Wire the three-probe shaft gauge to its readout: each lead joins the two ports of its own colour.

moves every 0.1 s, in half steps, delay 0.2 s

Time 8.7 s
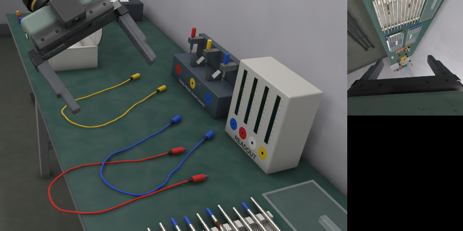C532 R491566369566558452574459553110e374490381

hold
R500500500518516488500
R500500500544538468500
R500500500559552456500
R500500500564556455500
R500504513552542466500
R499510531534520485500
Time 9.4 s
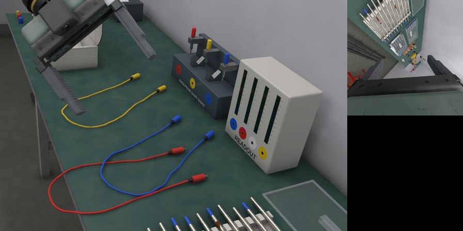C532 R491566369566558452565424497110e374490382

R497516554528508496500
R496520572531508501500
R495524583534508501500
R494526586534508501500
R494524586535508503500
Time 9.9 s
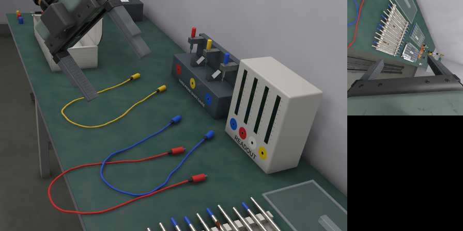C532 R491570385564567463560426470110e377489382

R496524588535510505500
R494524586535512505500
R494526586535510505500
R494524586533510507500
R494524586533512509500
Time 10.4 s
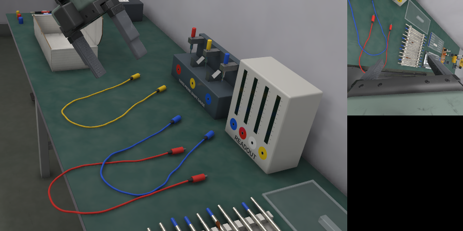C532 R489577409559579481558443441110e384489384

R494524586533514509500
R493524585533514509500
R494522586533514509500
R494522586533514512500
R493522585531514514500
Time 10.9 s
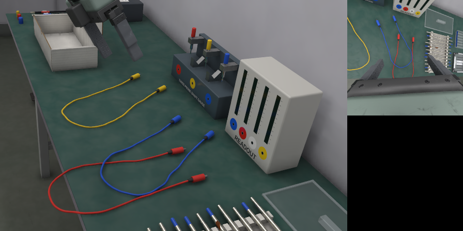C532 R488584433550587500552470420110e394488388

R493522585530514515500
R494518573526512513500
R495514555519508511500
R495508532512504506500
R500502513
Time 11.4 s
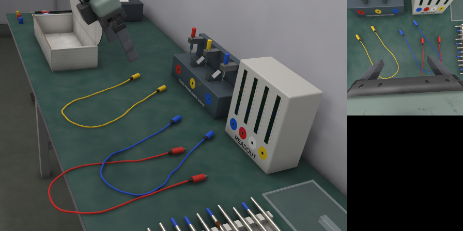C532 R486589455540590518543499410110e404490394

hold
R500500500500500500500
hold
R499500498500500500488
R508508491
R523518481502500499479
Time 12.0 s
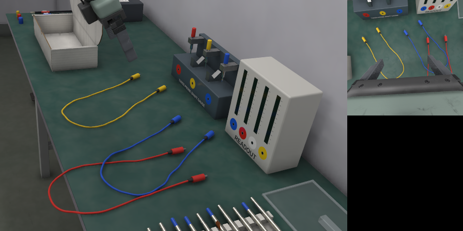C532 R486589456540590519542500409107e404490394

R540534470500498497500
R553548458502498496482
R561558452503498495500
R561562452503498495488
R556566455501498494500
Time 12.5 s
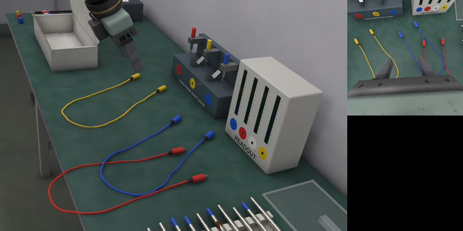C532 R496598448542589520543500410059e414492396

R553572458501500494495
R547576463502500496500
R541580468502498496500
R531570475
R520554484
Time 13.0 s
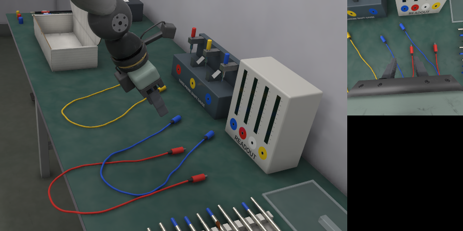C532 R511618436545586522545500411042e434500397

R511532491502500499500
R503512498
hold
hold
R501502502500500500490
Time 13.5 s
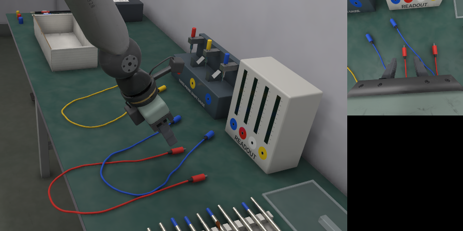C532 R515628433546586524545500411042e441504397

R507514505
R513528510500500500482
R520540515
R522544515
R520538512
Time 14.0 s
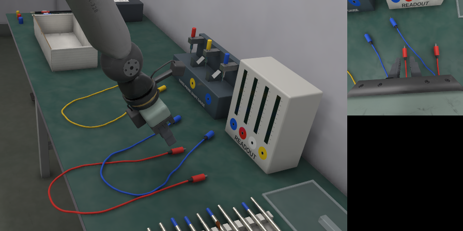C532 R517633435546586524545500411022e446508401

R515526509
R509516505
R504510502
hold
R500500500
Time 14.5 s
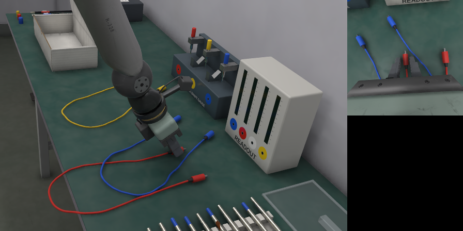C532 R521641437546586524545500411022e452513405

R500500500500502500478
hold
hold
hold
hold
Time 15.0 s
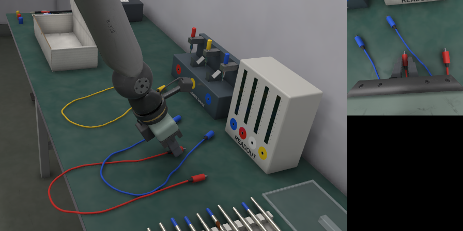C532 R521641437546586523545500410012e451513405

hold
R484494492
R467482491
R472454510
R484434538
R487442567
R484464586
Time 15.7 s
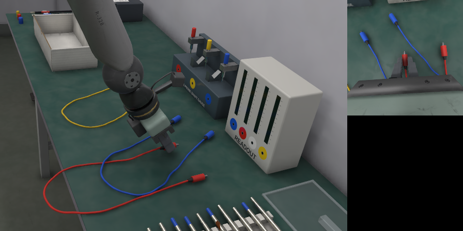C532 R516634438546586523545500410012e443506405

R483486598
R481496599
R481500599
R481500599
R481500599500502500500
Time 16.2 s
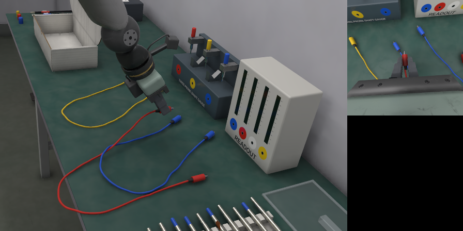C532 R511627463546586523545500410012e433508424

R481500599
R479502599
R480500597
R481500599
R483502598
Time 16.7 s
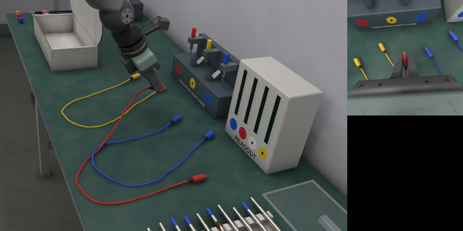C532 R506627491546586523544500410012e425515442

R494510592500502500500
R505520580
R514526560
R517522538
R512514518
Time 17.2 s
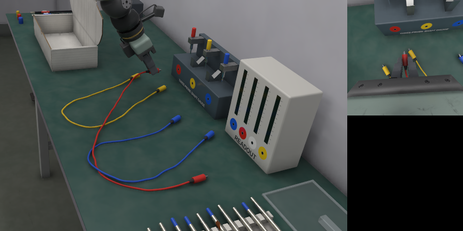C532 R505630516546586522543500410012e423528455

hold
hold
hold
hold
R517500509
R534500517
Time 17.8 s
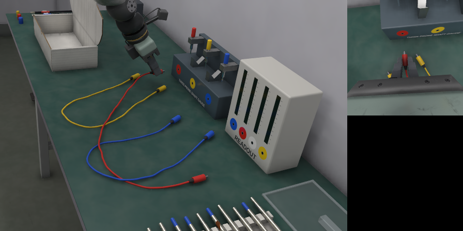C532 R507633519546586522543500410012e424531457

R541502519
R539498520
R530500515
R520500509
R515498509
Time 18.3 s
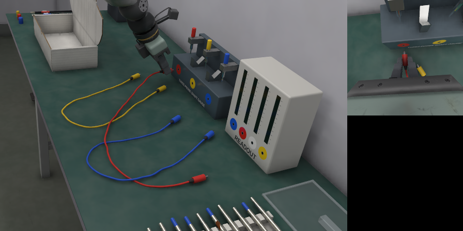C532 R516633524546586522543500410012e431538458

R516500508
R519500508
R522500508
R519500508
R514500504502500496500
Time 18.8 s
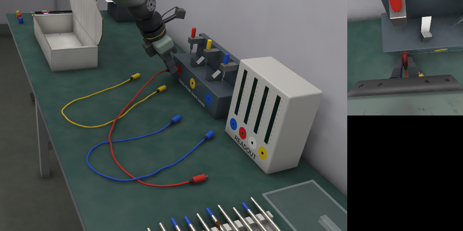C532 R519633526545587521543500410012e434541458

hold
hold
R507500502
R500500500
R499500498
hold
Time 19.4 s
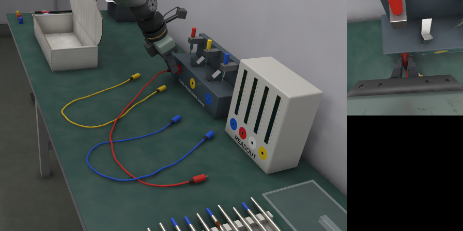C532 R519633526546586522543500410012e433540458

hold
R499500498500500500513
hold
hold
hold
R493490495
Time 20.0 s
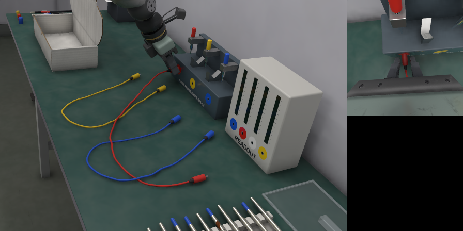C532 R519633525546586522543500410025e433540458

R481472489498498501500
R473464476498490501505
R469470461500478500500
R471482451500468500505
R475492449500464500500
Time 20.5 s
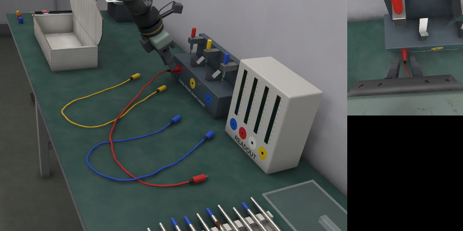C532 R514627520544586526551500414030e431529452

R476500447500464500505
R476502447502464499500
R480506452502468499500
R485514458502478499500
R490516472501488502500
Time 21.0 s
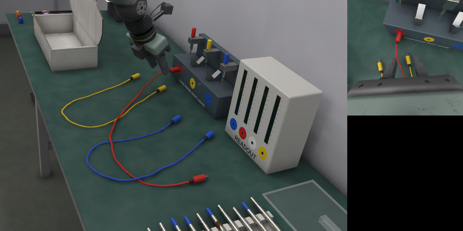C532 R507626507535585539574499433040e441517432

R496508488501496502500
hold
hold
hold
R506514508500500500495
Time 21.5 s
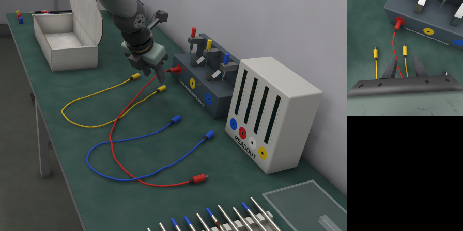C532 R505628502532585542580500439040e444517427

R512530516500500500488
R517542522
R519544523
R513540520
R511528514
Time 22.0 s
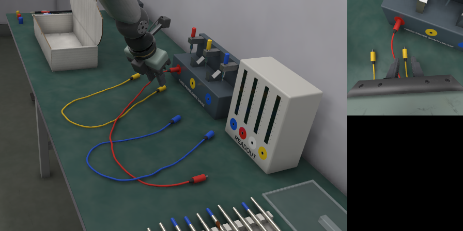C532 R509636507532585542580500439028e448524432

R507516509
R504510505
hold
hold
R500500500500498500472
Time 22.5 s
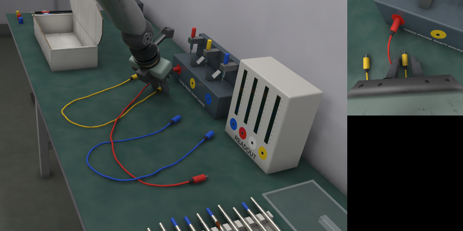C532 R511641509532585542580500439028e450528435

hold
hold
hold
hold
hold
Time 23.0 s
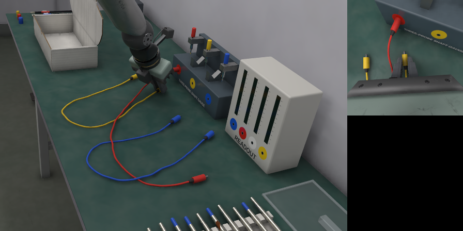C532 R511641509532585542580500440012e450528434

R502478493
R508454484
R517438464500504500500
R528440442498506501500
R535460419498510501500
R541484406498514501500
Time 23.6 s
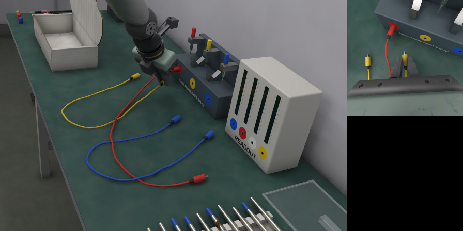C532 R514629501533585541578500438014e449520426

R541496401498518501500
R541500401500518500500
R541500401500518500500
R541500401498518501500
R541500401498518501500
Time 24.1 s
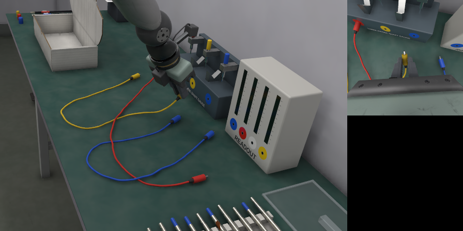C532 R526627474539585535568500426012e451515412

R544500401500516500500
R543500400500516500500
R541500401499518498500
R543500402500518497500
R543500402502518499500
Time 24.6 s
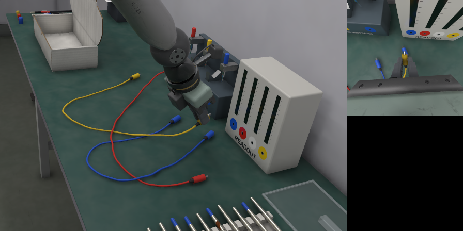C532 R538627443544585527553499415012e454514399

R546508410500516500500
R550516427500512500500
R547524453500508500500
R538526477
R522518495
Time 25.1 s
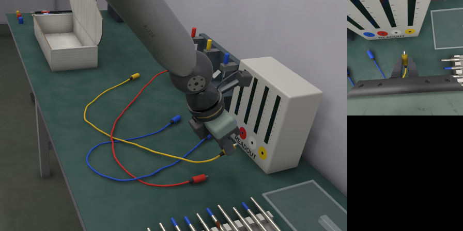C532 R550630424547585523543500410012e460518388

R509506498500500497500
hold
R498498501500500500500
hold
hold
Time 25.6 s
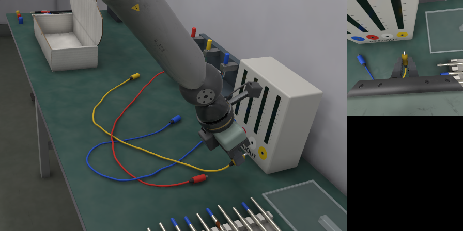C532 R553632423548585523543500410012e462521388

R502512499498500504500
R502524499495500509500
R501530502494500512500
R501528502494500512500
R501520502
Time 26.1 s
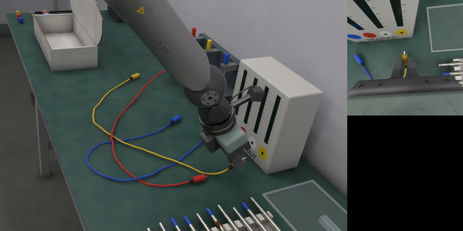C532 R553637423543588520543500410012e464524390

R500514500500500503518
R499506498
hold
hold
hold
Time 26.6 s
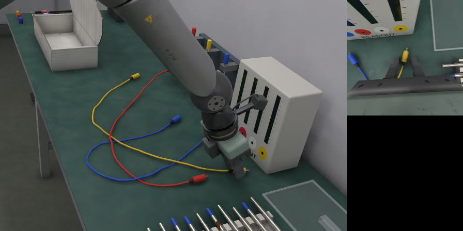C532 R553640423540590519543500410030e466526391

hold
R503502500499508498500
R504502502499514498500
R507502505502522496500
R508502501502528493500
R507504502501528494500
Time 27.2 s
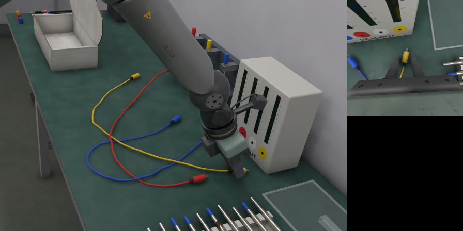C532 R554640424543589515533500406030e465526397

R507502502501526494500
R507502502501520494500
R504502502502512496500
hold
hold
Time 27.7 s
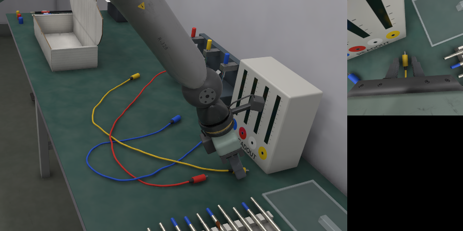C532 R555641424550587507513500401030e463526409

hold
R498500501500500500470
hold
R500500500
hold
hold
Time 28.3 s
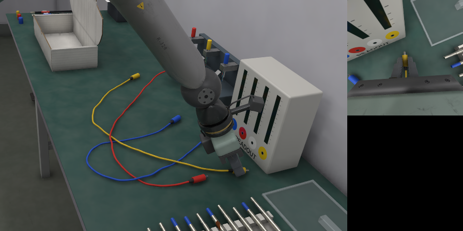C532 R555641424550587507512500401012e463526409

hold
R499488498498494501500
R497476500498488501500
R493474498500482500500
R492480496500476500500
R492482496501472502500
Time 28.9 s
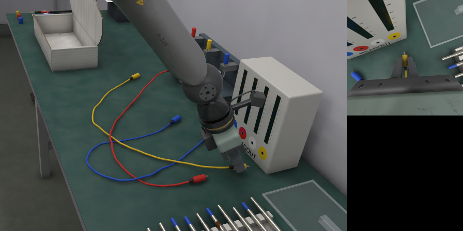C532 R555637424549587510521500402012e462524404

R493480498501472502500
R493484498502478499500
R494490499502484499500
hold
R500500500500498500500
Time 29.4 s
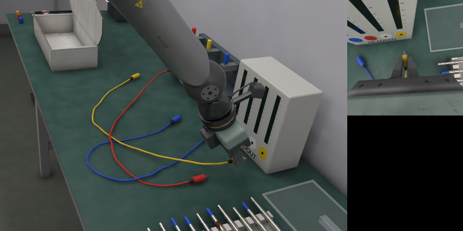C532 R553633423545587521542500409012e462521389

hold
R500500500
R503500500
R517500509
R532500518
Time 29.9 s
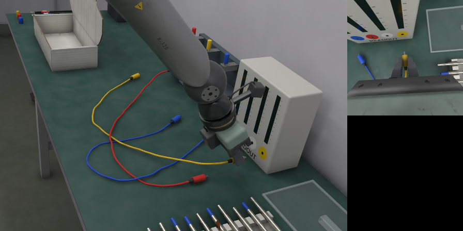C532 R553633423545587522543500410012e463521389

R537500521
R538498519
R530500515
R520500509
R516500508
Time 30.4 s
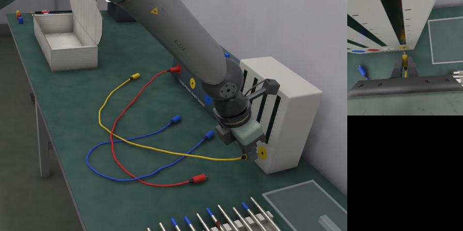C532 R562633428545587521543500410012e467527393

R516500508
R519500508
R522500511
R522500511
hold
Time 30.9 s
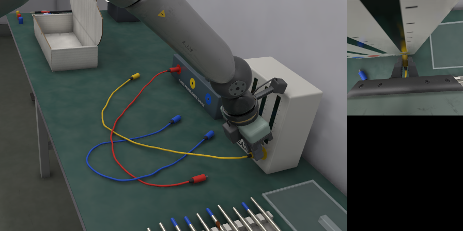C532 R564633429543588521543500410012e469530394

hold
R507500502
R502500499
R499500498
hold
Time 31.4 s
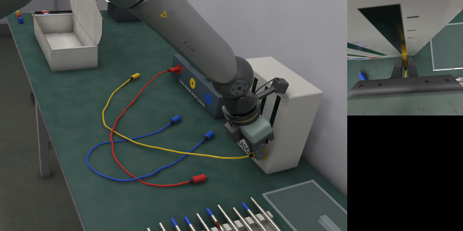C532 R565633430545587522543500410012e469529394

hold
R499498498500500500513
hold
hold
hold
R493492498
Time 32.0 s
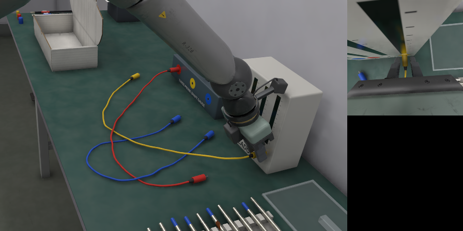C532 R565632429545587522543500410025e468529393

R480474491
R458464480500500500505
R434470468
R416480459500498500506
R408490455
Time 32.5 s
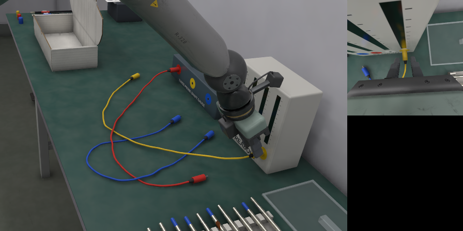C532 R558627426545586522543500410030e461520390

R406500455500498500505
R404504456500498500500
R418510461500498500500
R439516472
R464516483
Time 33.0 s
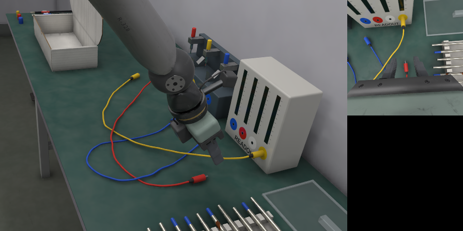C532 R532626414546586522544500410041e448507379

hold
hold
R500500500
hold
R504508502500498500495
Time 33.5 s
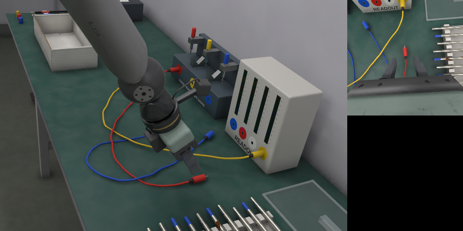C532 R525628411545586522545500411041e446507377

R514522504
R522536508500496500494
R524544511500494500500
R523544510
R517534509
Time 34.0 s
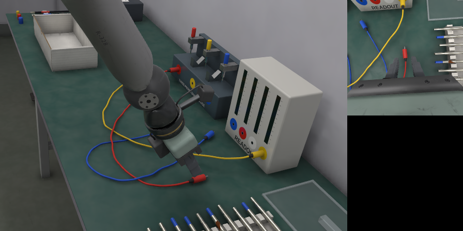C532 R529634413545586524547500412030e453512377

R512522508
R507512505
R503506500
hold
hold
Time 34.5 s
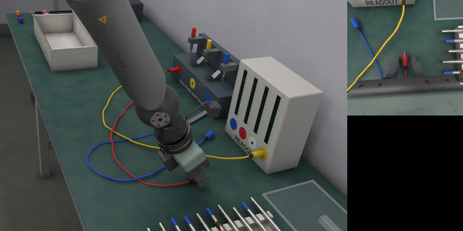C532 R533641414545586524548500412030e458517379

R500500500500500500469
hold
hold
hold
hold
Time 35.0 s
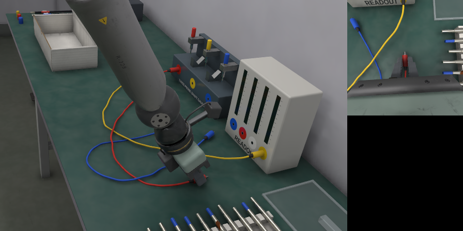C532 R533641414545586524548500412012e458517379

hold
R501482504
R503460510
R508442529
R514440550500502500500
R518458570500506500500
R517482583500508500500
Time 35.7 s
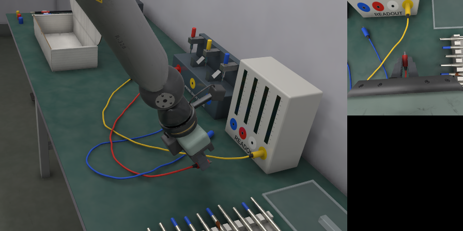C532 R534630421545586524547500412012e453511384

R523504581500506500500
R531518568500504500500
R532524546
R525522531500502500500
R514512514
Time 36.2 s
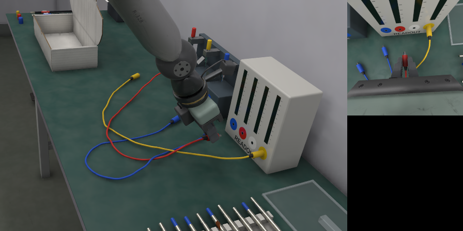C532 R542631440546586522543500410012e456516403

hold
hold
R500500500
R503500500
R516500508
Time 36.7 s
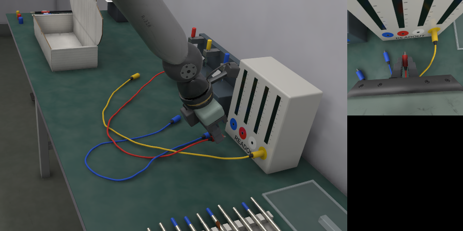C532 R543633442546586521542500409012e457518405

R534500517
R542500520
R538500519
R530500515
R522500511
